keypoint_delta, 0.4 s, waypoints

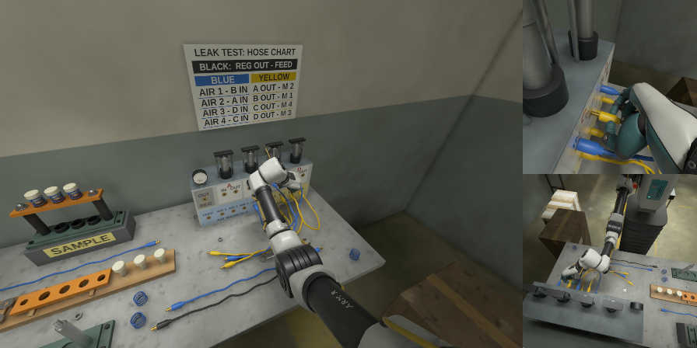R 108 515 662, -15 89 42, 95 0 32, 1, tips 16 38 106, 18 62 108, 6 45 63, -10 43 56, -22 42 51. Base. Head -22 33. Camera 1500, 0 56 83, 100 0 0

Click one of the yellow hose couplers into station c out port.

R500497497503500503495500501t507524481i506475483m500499500r500500500l500500500 B500500501
